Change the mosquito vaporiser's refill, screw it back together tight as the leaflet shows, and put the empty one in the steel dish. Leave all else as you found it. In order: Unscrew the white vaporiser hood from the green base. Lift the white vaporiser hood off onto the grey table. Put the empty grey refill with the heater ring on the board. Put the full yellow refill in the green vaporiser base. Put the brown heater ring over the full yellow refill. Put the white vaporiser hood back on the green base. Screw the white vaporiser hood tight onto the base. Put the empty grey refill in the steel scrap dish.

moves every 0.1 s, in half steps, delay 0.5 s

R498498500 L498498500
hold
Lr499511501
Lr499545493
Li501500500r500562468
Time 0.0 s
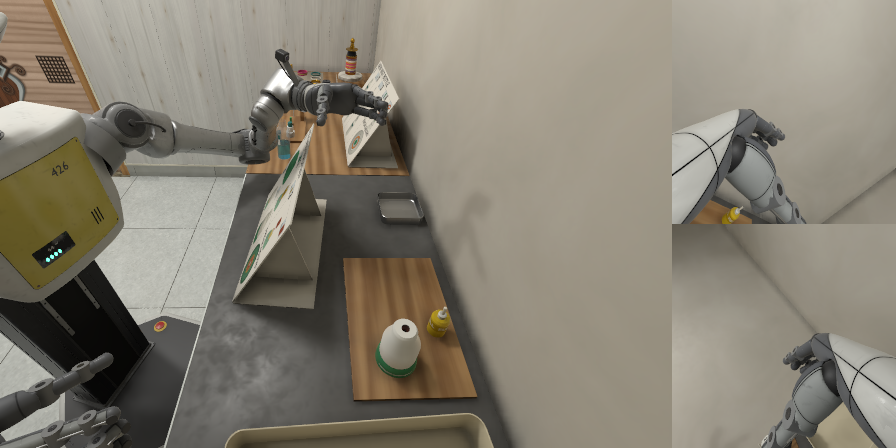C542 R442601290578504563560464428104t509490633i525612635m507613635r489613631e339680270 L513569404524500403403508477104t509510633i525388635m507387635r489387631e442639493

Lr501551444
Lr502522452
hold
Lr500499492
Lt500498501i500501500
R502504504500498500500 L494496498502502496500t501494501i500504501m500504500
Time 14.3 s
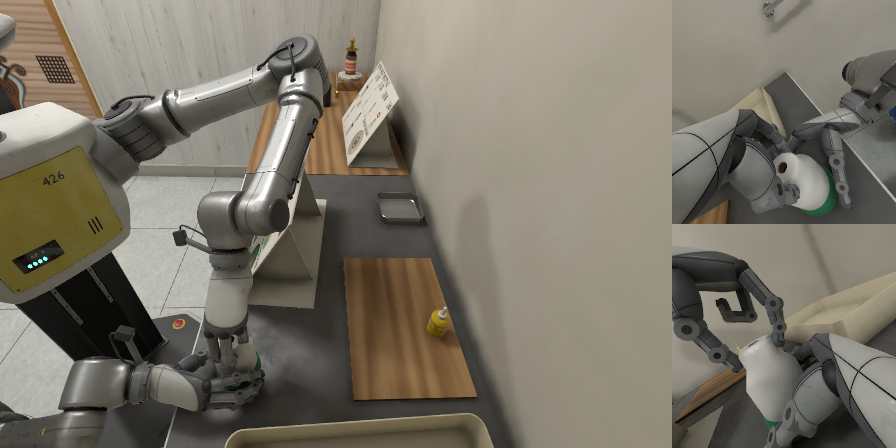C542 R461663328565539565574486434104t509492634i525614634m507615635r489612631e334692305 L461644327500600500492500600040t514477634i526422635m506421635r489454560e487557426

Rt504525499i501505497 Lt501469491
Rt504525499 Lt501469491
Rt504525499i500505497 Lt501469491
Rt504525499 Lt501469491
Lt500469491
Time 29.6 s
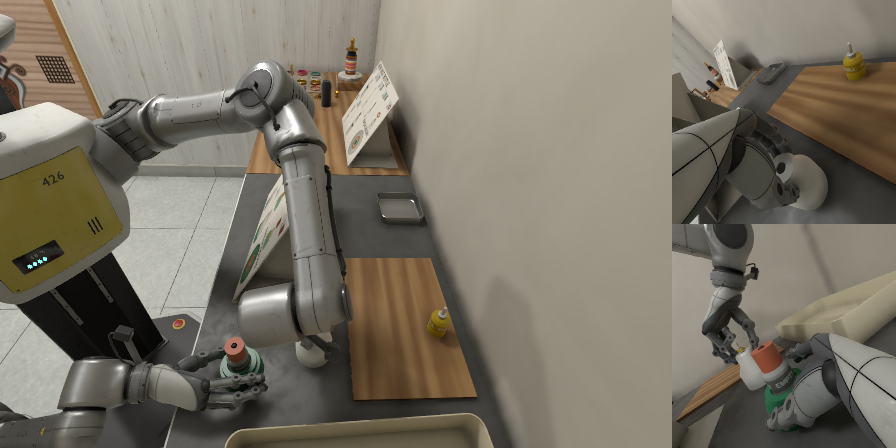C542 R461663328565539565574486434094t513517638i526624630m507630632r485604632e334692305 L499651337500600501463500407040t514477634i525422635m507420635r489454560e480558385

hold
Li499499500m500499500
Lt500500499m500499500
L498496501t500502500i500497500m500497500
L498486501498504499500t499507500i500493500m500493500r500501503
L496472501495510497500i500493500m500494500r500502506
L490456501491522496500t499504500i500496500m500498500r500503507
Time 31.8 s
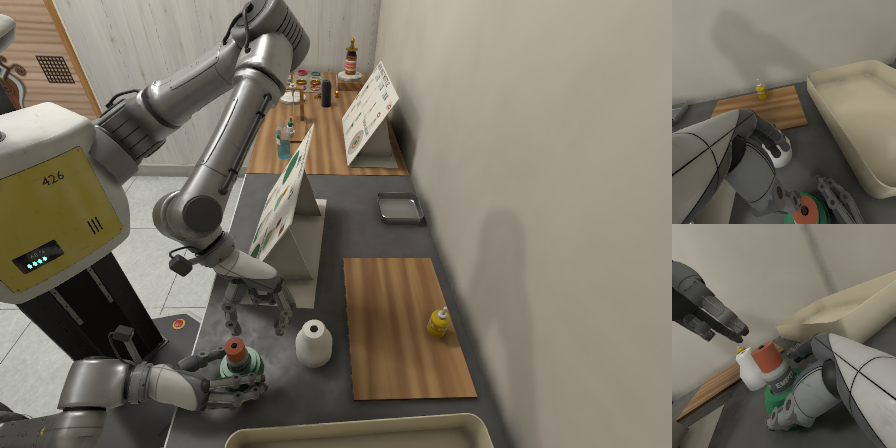C542 R461663328565539565574486434094t513517638i526624630m507630632r485604632e334692305 L470637329494590457401489490056t513485634i526413635m507413635r489456571e477540411

L503554503491514498500
L503536503496506499500e515536500
hold
L500506500
hold
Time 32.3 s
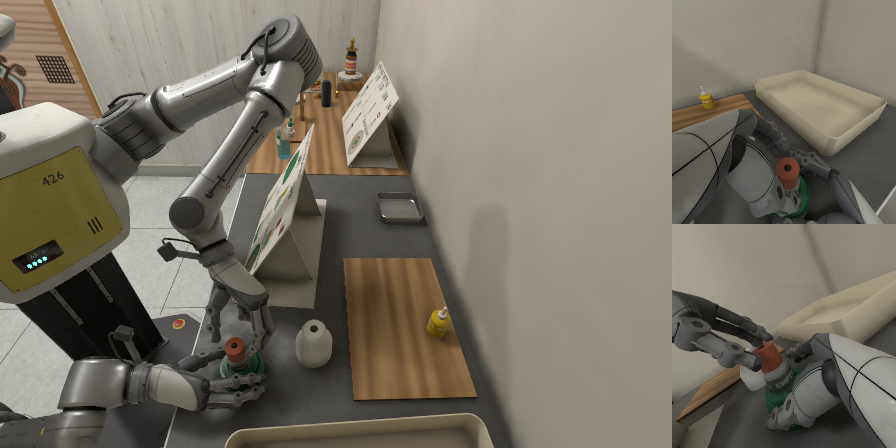C542 R461663328565539565574486434094t513517638i526625630m507630632r485604632e334692305 L462649327481583447405498531056t513485634i526413635m507413635r489456571e485554416

hold
hold
hold
hold
L500500500
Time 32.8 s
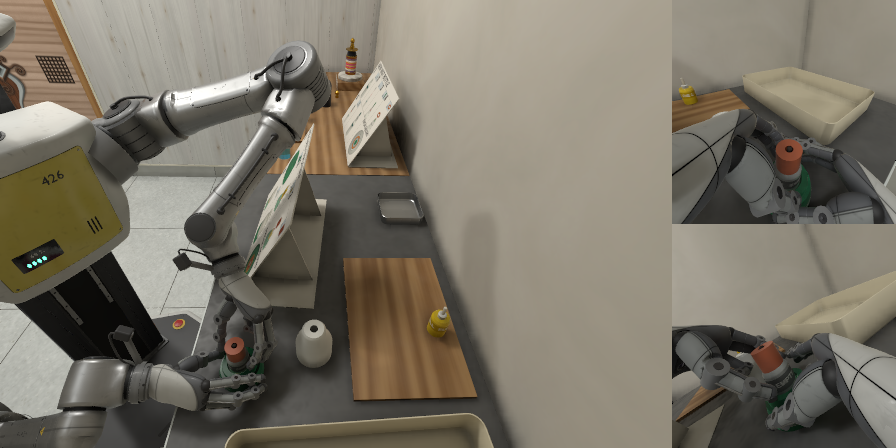C542 R461663328565539565574486434094t513517638i526625630m507630632r485604632e334692305 L462655327478581446407499536056t513485634i526413635m507413635r489456571e487559416

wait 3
L501500498t501497500i500503500m500503500
L501502496t501493500i500507500m500507500
Lt502490500i500510500m500509500
L500500500499500498500t502489500i500511500m500510500
Lt500499500i500501500m500501500
Lt500497499i500500499m500501499r500500499
Lt500491498i499502499m500502499r500500497
L498496501t500490498i499504499m500504499
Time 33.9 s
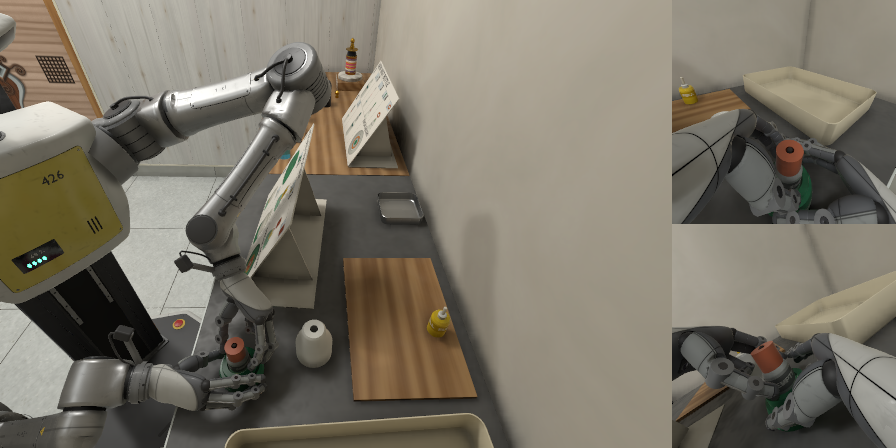C542 R461663328565539565574486434094t513517638i526625629m507630632r485604632e334692305 L463656327479581446407499536046t514480634i526418635m507418635r489456571e487559416

L498488501500492500500t500489498i499506499m500506499r500500497
L498476501500482500500t500490498r500500497
L498460499502470499500t500490498i500506499r500500497
L502446499502460499500t500489498r500499497
L522440498502460499500t500489498r500499497e479456479
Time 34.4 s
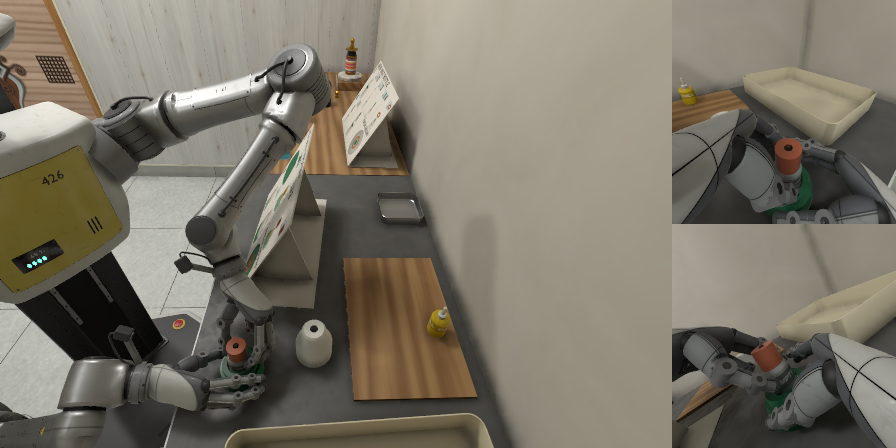C542 R461663328565539565574486434095t513517638i526625629m507630632r485604632e334692305 L463656327479581445407500536035t515474633i525423635m507423635r489456569e488560416

L547442497502464499500t500489498r500499497
L576448495502470499500t500489498r500499497
L595452496500474500500t500489498m500506498
L605454496500476500500t500489498r500499499
L607454495500478500500t500489497e492482531
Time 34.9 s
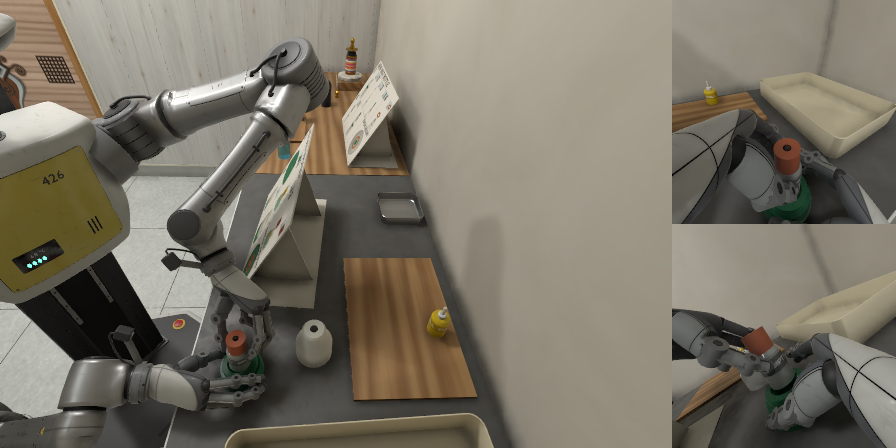C542 R461663328565539565574486434095t513517638i526625629m507630632r485604632e334692305 L464647327492582443401500513034t515474634i526424635m507424635r489455564e484553411

L606454493502478499500t500489498
L604452494500478500500t500489498
L604454494499478498500t500489498
L605454495499478498500t500489498
L605456495501480498500t500489498
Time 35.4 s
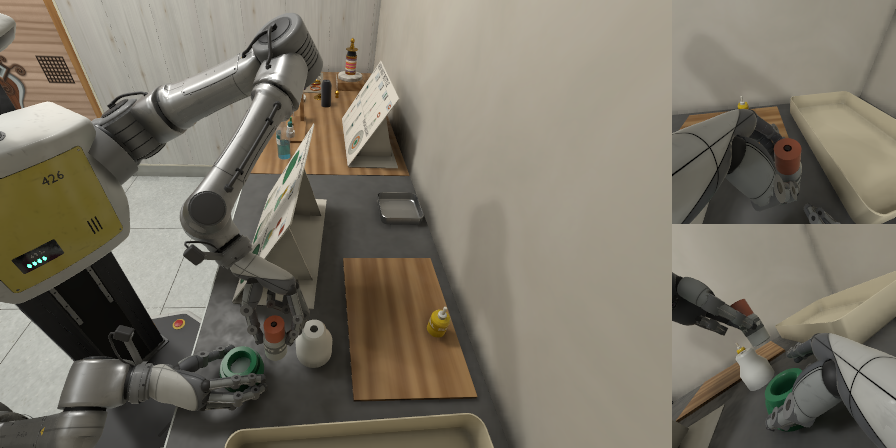C542 R461663328565539565574486434095t513517638i526625629m507630632r485604632e334692305 L487635326506582443401499488034t515474634i526424635m507424635r489454561e482547419

L601460498499480498500t500489498e501502487
L590476516499480498500t500489498
L575494537499482498500t500489497
L558520565499486498500t500489497
L546540583499490498500t500489498
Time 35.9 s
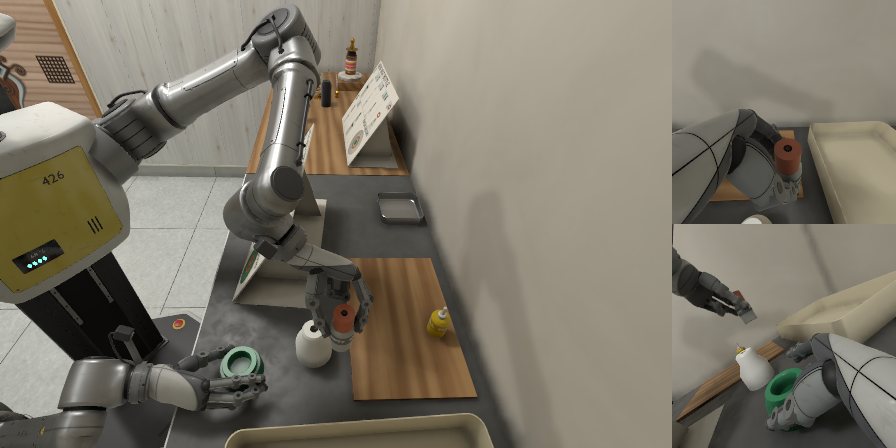C542 R461663328565539565574486434095t513517638i526625629m507630632r485604632e334692305 L515623324517583446405499469034t514474634i526424635m507425635r489454561e482546421

L539550595500490500500t500489498
L537552595500490500500t500489498e506524557
L537550595500490500500t500489498e503522553
L535550596502490499500t500489498e501522554
L535550596502490499500t500489498
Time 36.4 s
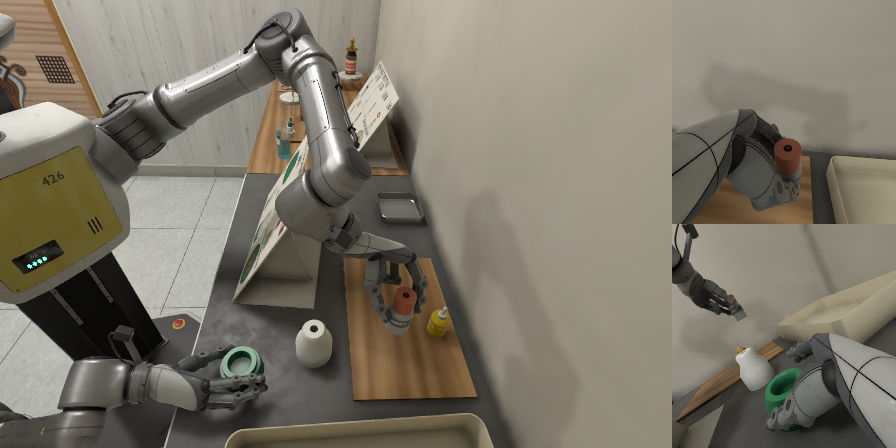C542 R461663328565539565574486434095t513517638i526626629m507630632r485604632e334692305 L536622334525583449411500455034t515474634i526424635m507425635r489454561e483549427

L537552595502490499500t500488498
L537552594500490500500t500488498
L537552594500490500500t500489497
L533552586500492500500t500489497e499526534
L527552573499492498500t500489497
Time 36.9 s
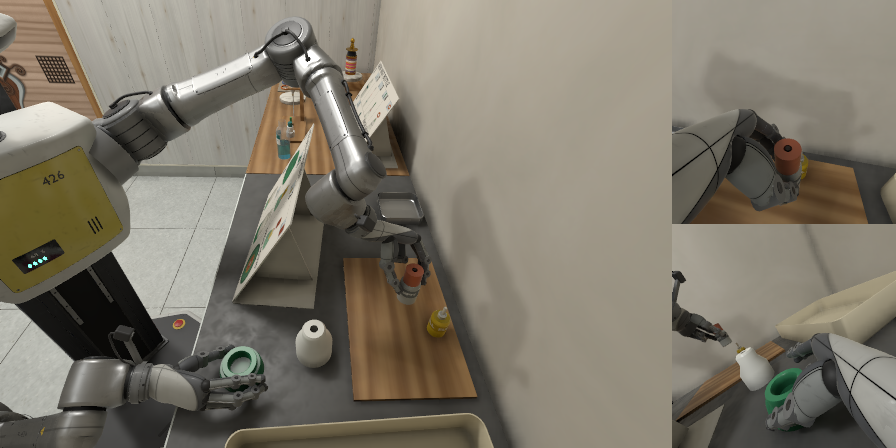C542 R461663328565539565574486434095t513517638i526626629m507630632r485604632e334692305 L546636359529583452415500448034t514474634i526424635m507425635r489454561e483555443

L517546547t500489498
L507540525502496499500t500489498
L502526508t500489498
L499512502t500488498
L498504501t500488498
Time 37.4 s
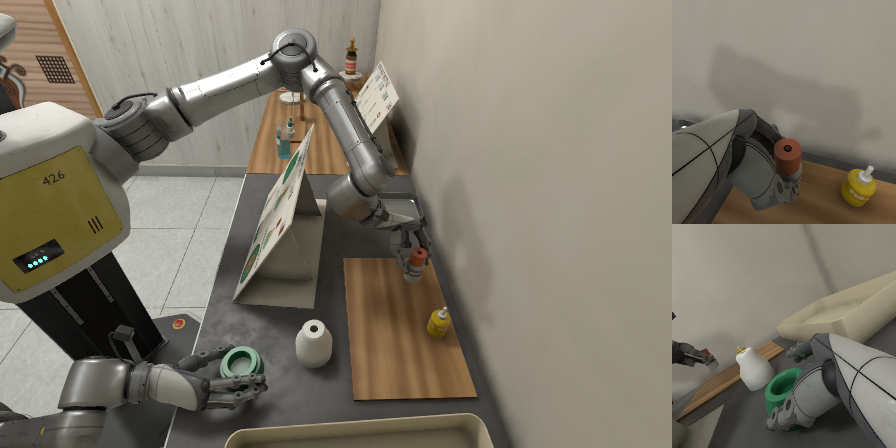C542 R461663328565539565574486434095t513517638i526626629m507630632r485605632e334692305 L555649381532583454419500442034t515474634i526424635m507425635r489454561e483561452

Lt500489498
Lt500489497
Lt500488497
Lt500488497
Lt500489498
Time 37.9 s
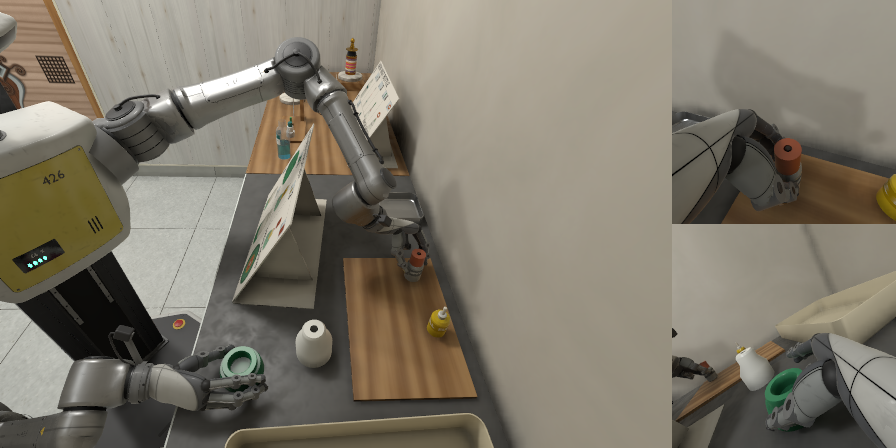C542 R461663328565539565574486434095t513517638i526626629m507630632r485605632e333692305 L558658388534583456420500439034t515474634i526424635m507425635r489454561e484566454

L496496499t500489498
L495496497t500489498
Lt500488498
L498496499t500488497
Lt500488497
Lt500489497
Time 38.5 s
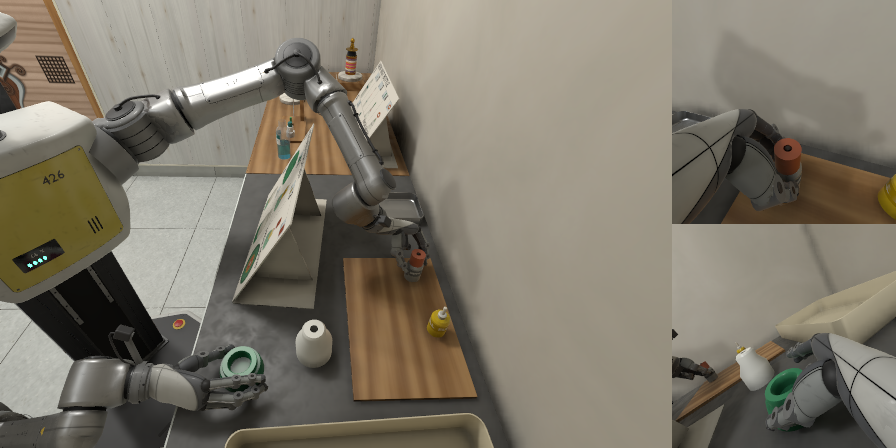C542 R461663328565539565574486434095t513517638i526626629m507630632r485605632e333692305 L558658388534583456420500439034t515474634i526424635m507425635r489454561e484566453

Lt500494499i500502500m500503499
L498500499t500500501i500501500m500501500
Li500499500m500499500
Lt500500499
L498498501t500500499i500499500m500499500
Lt500501500i500499500m500499500
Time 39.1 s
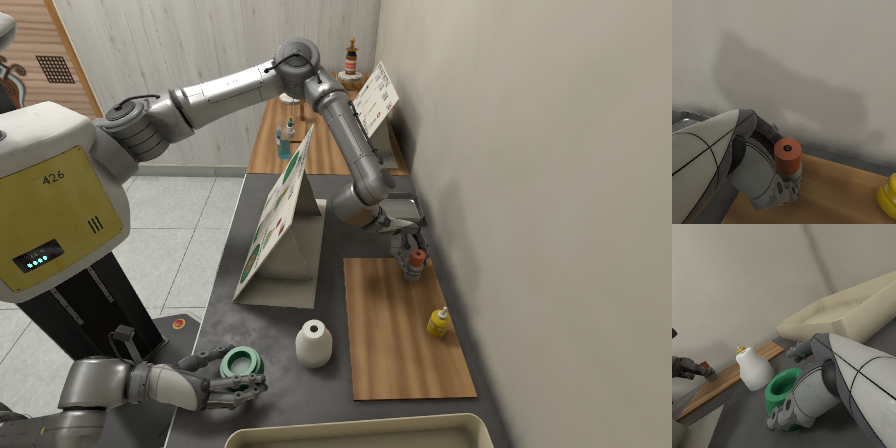C542 R461663328565539565574486434095t513517638i526626629m507630632r485605632e333692305 L558658388534583456420500439034t515474634i526424635m507424635r489454561e484566453

L498492501t499505500i500495500m500495500
L498480499t499509500i500491500m500491500r500502505
L498458499t498510500i500489500m500489500r500501506
L498434499501498502500t498510500i500489500m500490500r500501506
L497424490i500493500r500501505e486464502
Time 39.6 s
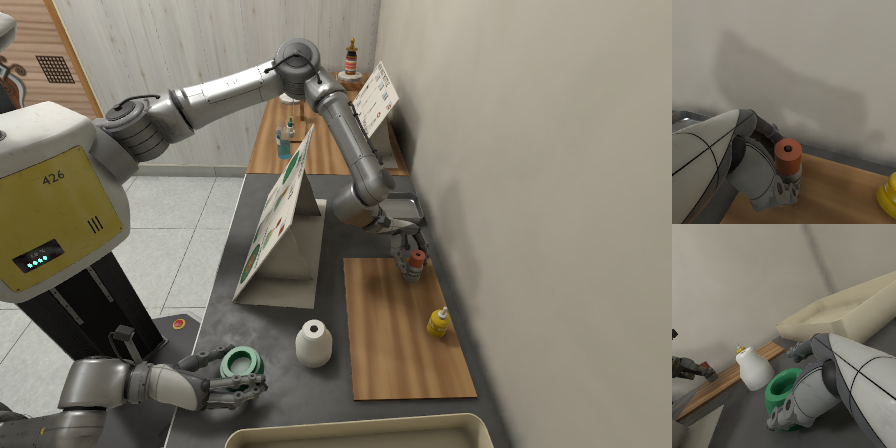C542 R461663328565539565574486434095t513517638i526626629m507630632r485605632e333692305 L558658388534583456420500439038t514477634i526423635m507423635r489454561e484566453

L497428474502498501500i500497500r500501504
L497444447505496503500m500499500r500501503
L498466419505494503500
L497484401505494503500
L495492395505494503500
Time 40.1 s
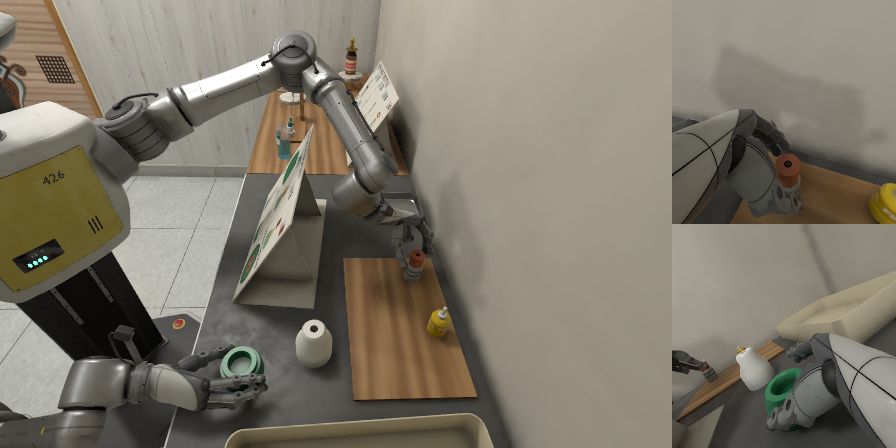C542 R461663328565539565574486434094t513517638i526626629m507630632r485605632e333692305 L558647387534583456421500439066t512490634i526408635m507409635r489456568e481560456

L495494410505494503500
L494496435503496503500
L496496464
hold
L498498499
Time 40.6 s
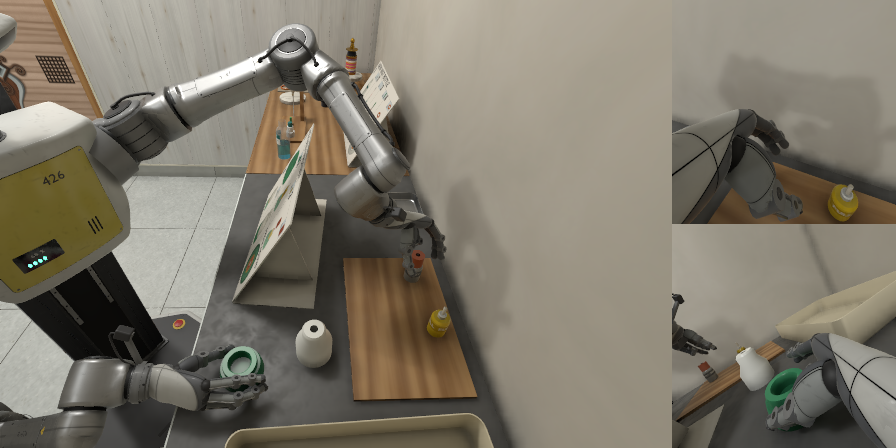C542 R461663328565539565574486434095t513517638i526626629m507630632r485605632e334692305 L558639367533586461424500435067t512491634i526407635m507408635r489457571e485557438

hold
hold
L503510495t501497500i500504500m500503500
L509526487t501496500i500506500m500505500
L517548479500498500500t501496500i500506500m500505500
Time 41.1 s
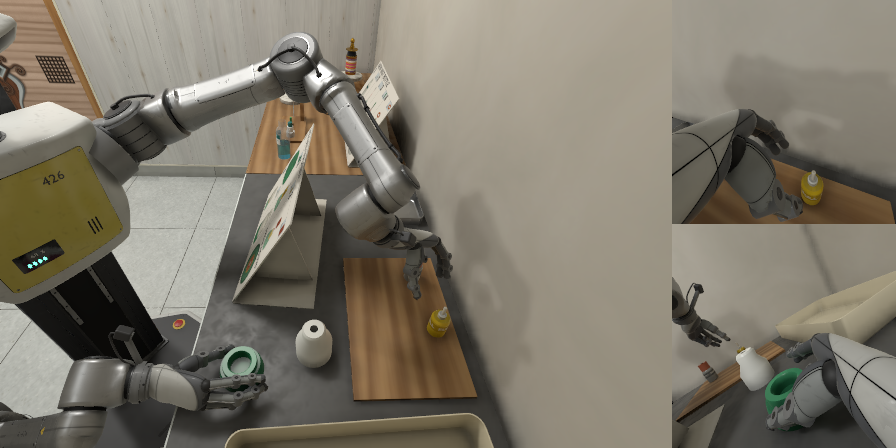C542 R461663328565539565574486434094t513517638i526626629m507630632r485605632e334692305 L557638358533587463425500434067t512491634i526407635m507408635r489457571e487558430

L523562473t500500499i500501500m500500501e514540446
L523566471t500495500i500502500m500502500
L522558473t500499500i500501500
L514542482499500498500t500499500m500501499
L507524490t500499500m500501500
L503508495t500499500
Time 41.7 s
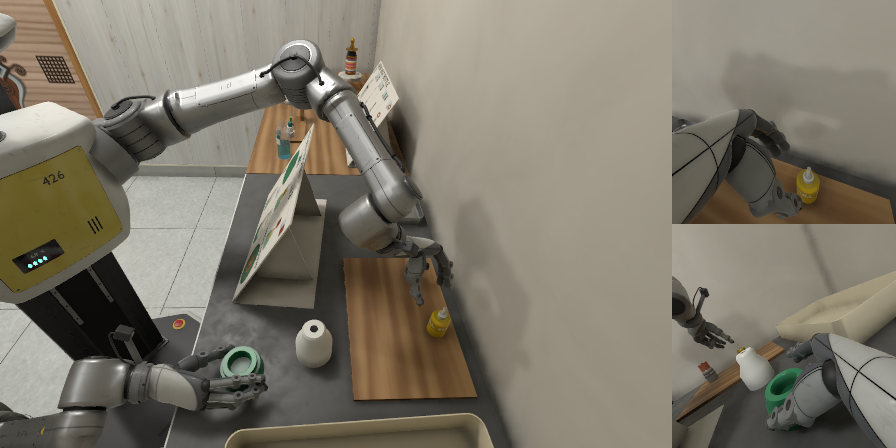C542 R461663328565539565574486434094t513517638i526626629m507630632r485605632e334692305 L560645355533587463426499433058t512487634i526413635m507413635r489457571e489564423

hold
hold
Lm500499500
Lt500499500i500502500m500502500
L498500499t501495500i500505500m500505500
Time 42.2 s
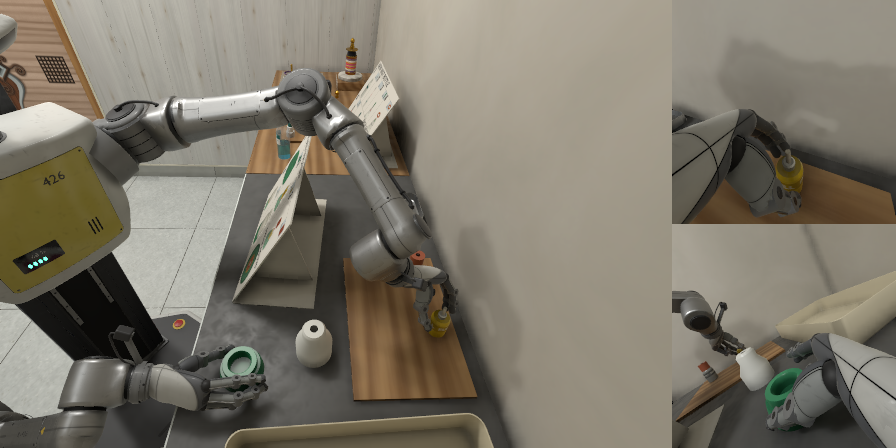C542 R461663328565539565574486434094t513517638i526626629m507630632r485605632e334692305 L565657350533587463426500433055t513485634i526414635m507414635r489457571e491570416

Lt501492500i500508500m500509500
Lt502490500i500510500m500510500
L498500501t502491500i500504500m500505500
Lt500497500i500504500m500499500
Lt500499500i499501500m500502500
Lt500495499i499504500m500505499r500500498
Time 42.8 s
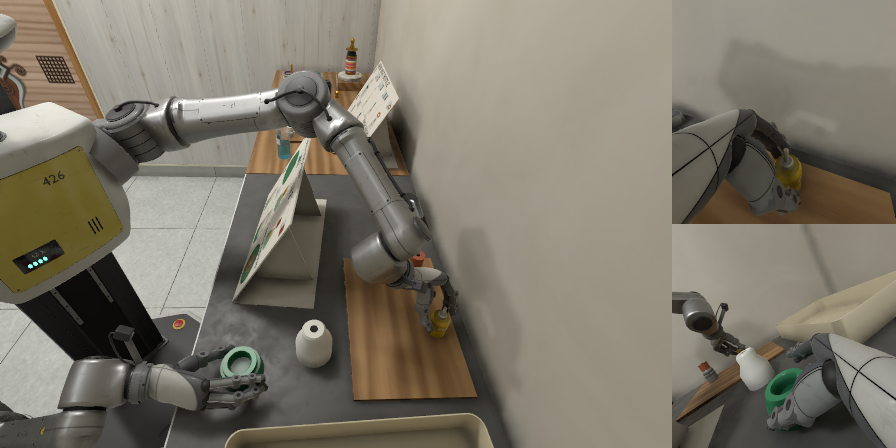C542 R461663328565539565574486434094t513517638i526626629m507630632r485605632e334692305 L565658350533587463426500433045t514480634i526419635m507420635r489457571e491571415

L498496501t500489498i499506499m500507498r500500497
L498486499t500489498r500500497
L493474498t501487497i499507498m499508498r500500497
L477460492500502500500t501487497r500500497
L456454483502506499500t501487497r500500497
L429456470502508499500t501487497r500499497
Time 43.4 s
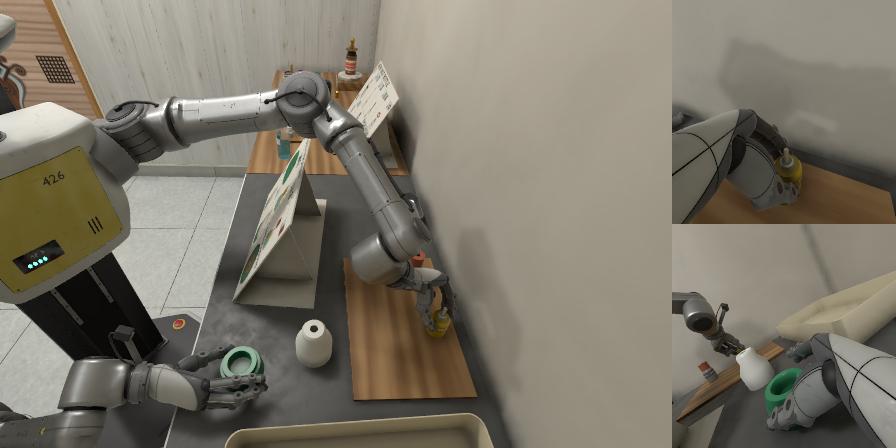C542 R461663328565539565574486434094t513517638i526626629m507630632r485605632e334692305 L565658350533587463426500433034t514475634i525425636m507425635r489457569e491571416

L411466463500510500500t500487497i500506499r500499497
L399474458500510500500t500487497r500499497
L396478455501512502500t500487497
L395478453502512501500t500487497r500499498
L394476455501512502500t500487497r500498499e485468469
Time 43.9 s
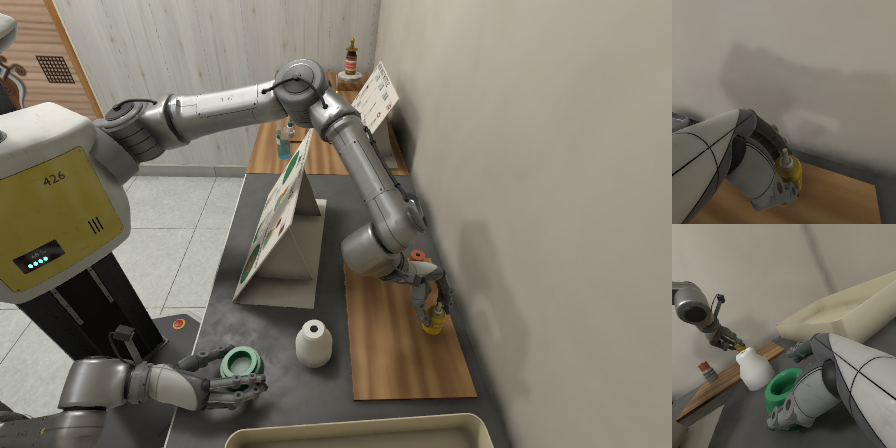C542 R461663328565539565574486434094t513517638i526626629m507630632r485605632e334692305 L557649346532587462423501436033t514475634i525426635m506426635r489456564e489564417

L395474459501514502500t500487497
L394472463501516502500t500487497m500507498
L397468473502520501500t500487498
L395468482502526501500t500487498
L393476489501534502500t500487498
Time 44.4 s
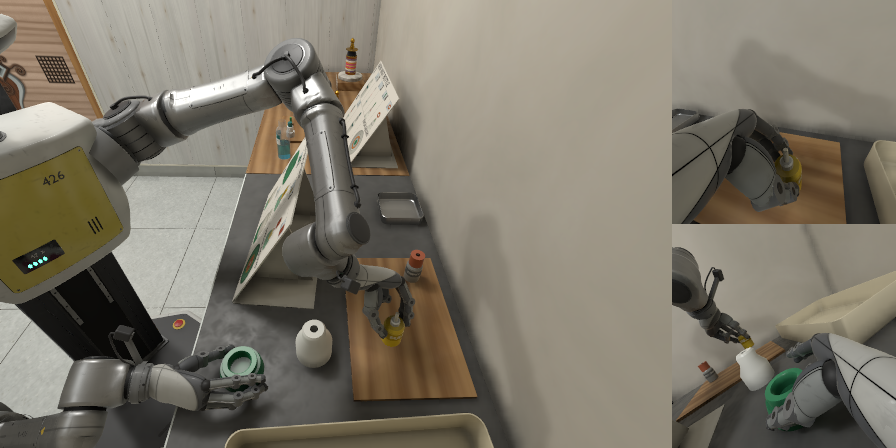C542 R461663328565539565574486434094t513517638i526626629m507630632r485605632e334692305 L533644336529587460418501443033t514475634i526426635m506425635r489455561e486557415

L391488495501540502500t500487497
L390500500502546501500t500487497e491480513
L391512497502552501500t500487497e494488508
L391522497502558501500t500487497e500500508
L396532498502562501500t500487497e507510509
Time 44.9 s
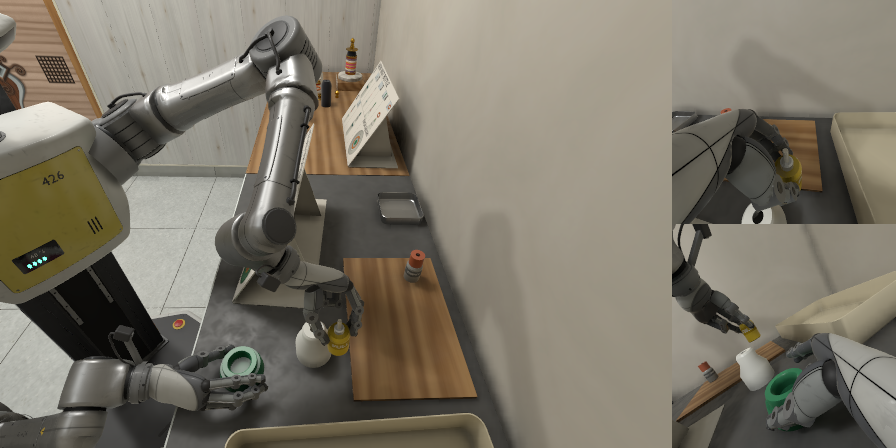C542 R461663328565539565574486434094t513517638i526626629m507630632r485605632e334692305 L504636328520587455408501462033t514475634i526426635m507425636r489453561e482547412

L406538499501558502500t499487497e510518506
L423540499501552502500t499487497
L448536498501538502500t499487497
L471528500501522502500t499487497
L487514499501510502500t499487497
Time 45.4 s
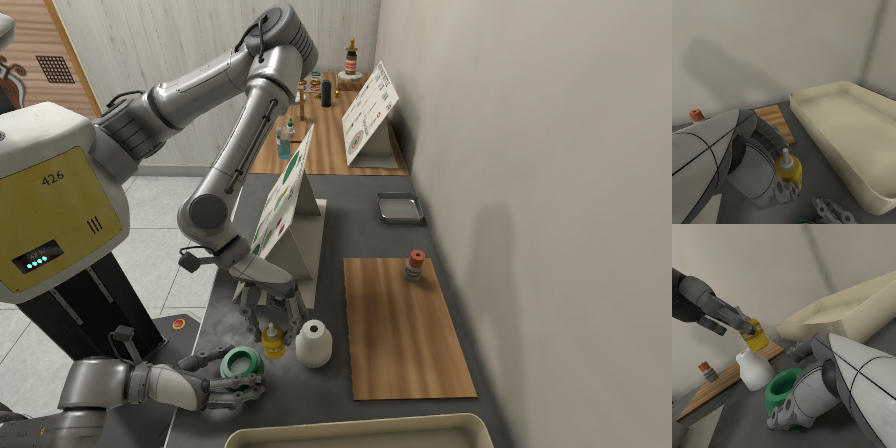C542 R461663328565539565574486434094t513517638i526626629m507630632r485605632e334692305 L475640327498588453400501508033t514475634i526426635m507425636r489453561e481544414

L496504501t499487497
Lt499487497
Lt499487497
Lt499487497
Lt499487497
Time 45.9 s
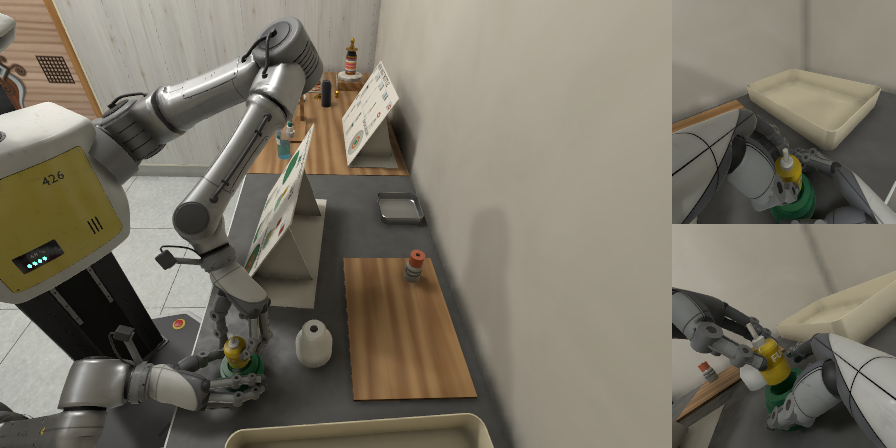C542 R461663328565539565574486434094t513517638i526626629m507630632r485605632e334692305 L463648327484588456406500535033t514475634i526426635m507425636r489453561e483549413

L498500501t499487497
Lt499487497
L500500500t499487497
Lt499487497
Lt499487497
L499498502t499487497
L499500502t499487497
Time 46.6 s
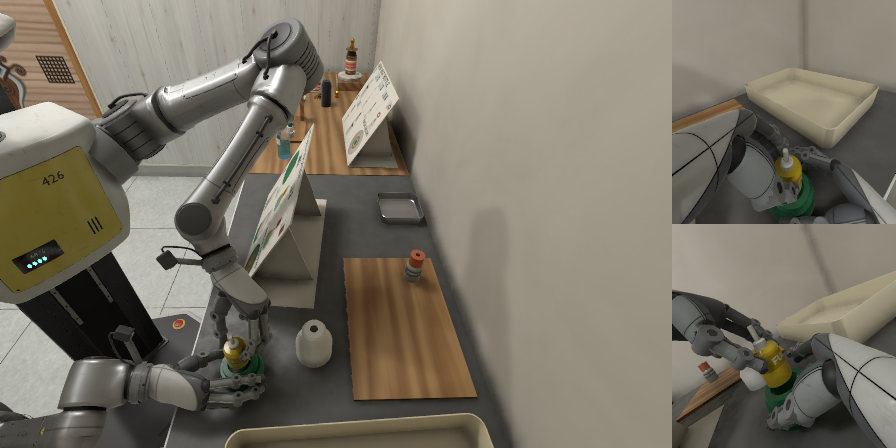C542 R461663328565539565574486434094t513517638i526626629m507630632r485605632e334692305 L463648327483588456407500536033t514475634i526426635m507425636r489453561e483550414

L498504501t499487497
L498510501t499487497
L498516501t498487497
L498522501t498487497
L498526501t498487497
L498522501t498487497
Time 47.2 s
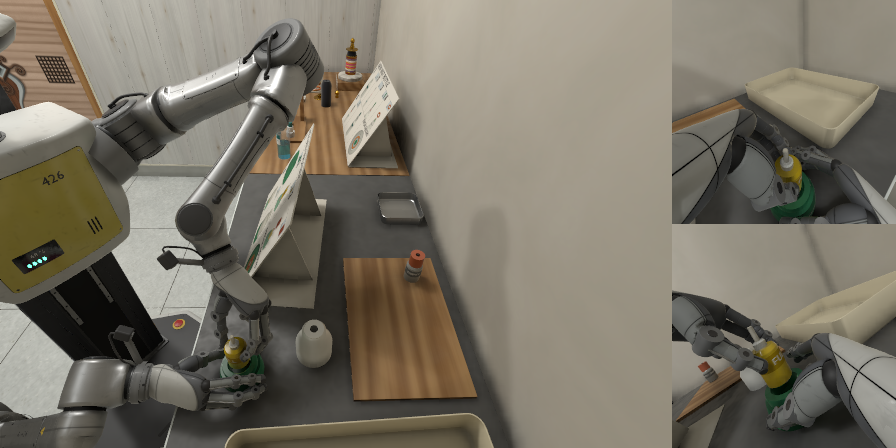C542 R461663328565539565574486434094t513517638i526626629m507630632r485605632e334692305 L463648327483588456407500536033t514475634i526426635m507425636r489453561e483550414

L499516502t498487497e504514491
L499510502t498487497e502508493
L498504501t498487497e501504496
Lt498487497e502502499
Lt498487497
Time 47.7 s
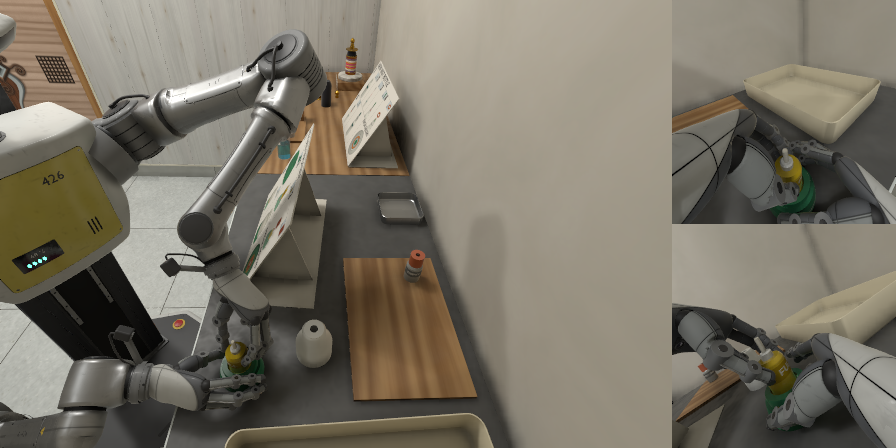C542 R461663328565539565574486434094t513517638i526626629m507630632r485605632e334692305 L463654327483588456407500536033t514475634i526426635m507425636r489453561e485555412

Lt498487497
Lt499493499i499503499m500503499
L498500501t500499500i500500501m500501500
L498502501t500501500i500499500m500499500
hold
Lt500501500i500499500m500499500
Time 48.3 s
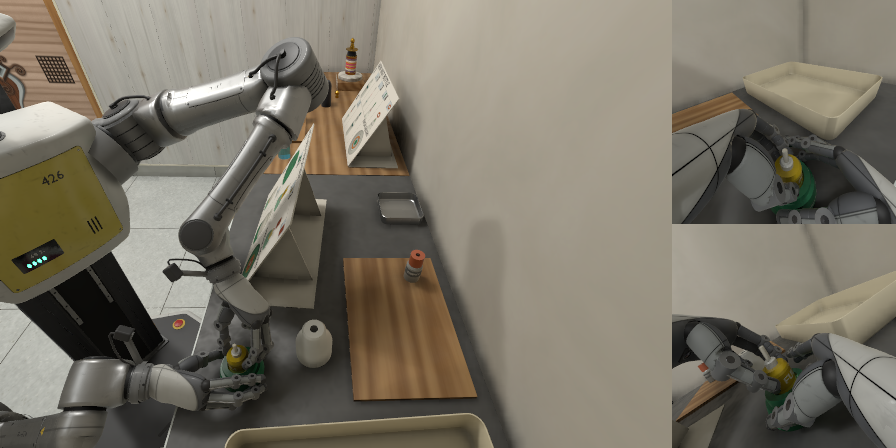C542 R461663328565539565574486434094t513517638i526626629m507630632r485605632e334692305 L463656327483588456407500536035t514476634i526425636m507425636r489453561e486556411

Lt500501500i500499500m500499500
L498492501498496499500t499505500i500495500m500494500
L498478501498488499500t499507500i500491500m500491500r500502505
L497458503498478499500t499509500i500489500m500490500r500503507
L496434501496466499500t499507500i500491500m500492500r500503507e482458486
L504422501494460500500r500501505e475450486
L521424500494458500500r500500503
L551438502496462499500r500500502
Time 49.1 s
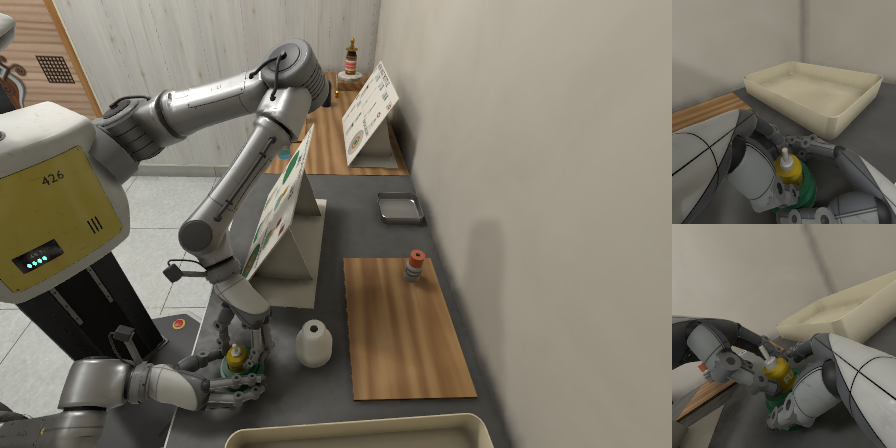C542 R461663328565539565574486434094t513517638i526626629m507630632r485605632e334692305 L463655327484588455406501534043t514480634i526421636m507420636r489453561e486556411

L582454502498470499500
L601466505498474499500r500500501
L611472504496476499500e502500545
L611474504496478499500e503502539
L611474504498478499500e504506530
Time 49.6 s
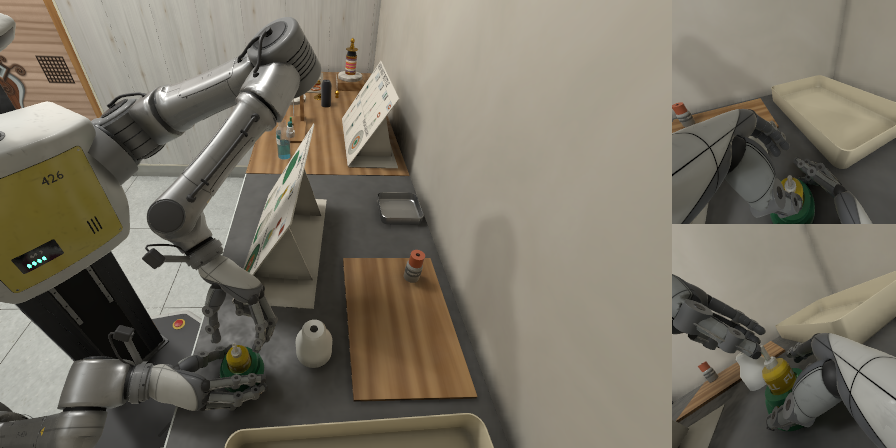C542 R461663328565539565574486434094t513517638i526626629m507630632r485605632e334692305 L465640327498586449400501507062t512488634i526410636m507410636r489457570e482547409

L611474504498478499500e504508522
L611474502496478499500e506510513
L611474504496478499500e506512507
L610476506497478497500
L599482520497478497500
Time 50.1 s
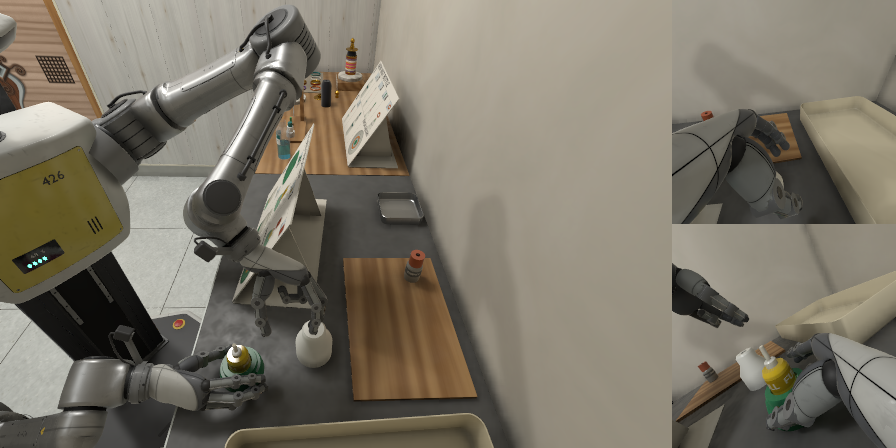C542 R461663328565539565574486434094t513517638i526626629m507630632r485605632e334692305 L494631328511584448402501481062t512488634i526410636m507410636r489457571e482546421

L584490539498482499500
L566502565498484499500
L548514588498486499500
L535522602498488499500e495510572
L533524609498490499500e493512577
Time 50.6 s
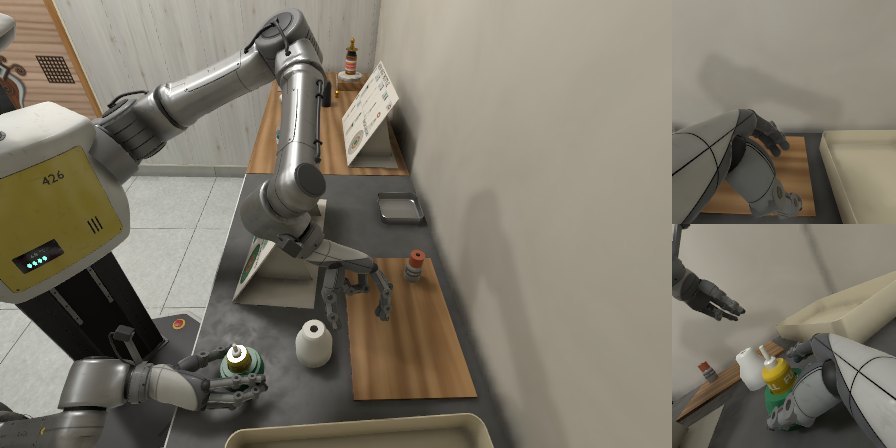C542 R461663328565539565574486434094t513517638i526626629m507630632r485605632e334692305 L523625329522583449407501463062t512488634i526410636m507410636r489457571e483548424

L532524607499490498500e489514580
L533524609500490500500e488518574
L532524607500490500500e483518573
L532524607500490500500e483520571
L532524605499490498500e481520566
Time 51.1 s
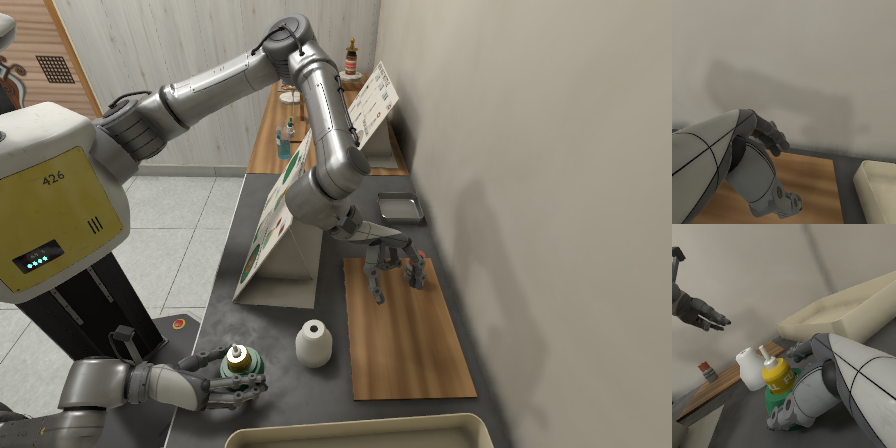C542 R461663328565539565574486434094t513517638i526626629m507630632r485605632e334692305 L537627347528582450412500452062t512488634i526410636m507410636r489457571e483551436

L531522601498490499500e479518560
L524518585498492501500
L517512562500494500500
L510506535
hold
